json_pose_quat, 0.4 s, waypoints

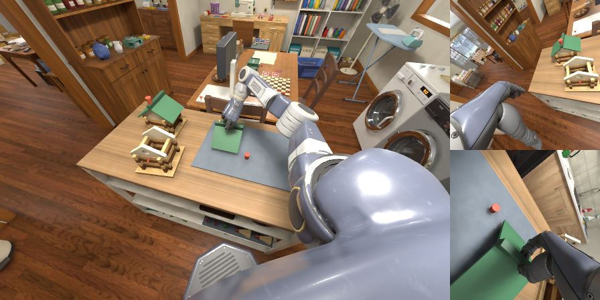R 602 -331 127, 38 11 -92, -68 71 -19, 13, tips 15 33 124, 23 61 126, 7 61 126, -10 42 56, -22 42 51. L 466 305 427, 0 0 -100, -100 0 0, 96, tips 15 12 123, 21 -106 124, 4 -106 125, -13 -107 122, -28 -104 102. Base. Head -28 51. Camera 102 -36 645, 55 -30 -78, -47 -88 0
{"right": {"position": [0.602, -0.331, 0.127], "rotation": [0.199, -0.381, 0.902, -0.024], "gripper": 0.013, "thumb": [0.015, 0.033, 0.124], "index": [0.023, 0.061, 0.126], "middle": [0.007, 0.061, 0.126], "ring": [-0.010, 0.042, 0.056], "little": [-0.022, 0.042, 0.051]}, "left": {"position": [0.466, 0.305, 0.427], "rotation": [0.001, 0.707, -0.707, -0.001], "gripper": 0.096, "thumb": [0.015, 0.012, 0.123], "index": [0.021, -0.106, 0.124], "middle": [0.004, -0.106, 0.125], "ring": [-0.013, -0.107, 0.122], "little": [-0.028, -0.104, 0.102]}, "base": [0.000, 0.000, 0.000], "head": [-0.493, 0.895]}

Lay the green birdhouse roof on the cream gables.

{"right": {"position": [0.604, -0.314, 0.214], "rotation": [0.196, -0.299, 0.933, -0.042], "gripper": 0.000, "thumb": [0.018, 0.057, 0.115], "index": [0.021, 0.048, 0.121], "middle": [0.006, 0.050, 0.120], "ring": [-0.011, 0.043, 0.056], "little": [-0.021, 0.042, 0.051]}, "left": {"position": [0.465, 0.305, 0.427], "rotation": [0.001, 0.707, -0.707, 0.000]}, "head": [-0.491, 0.893]}
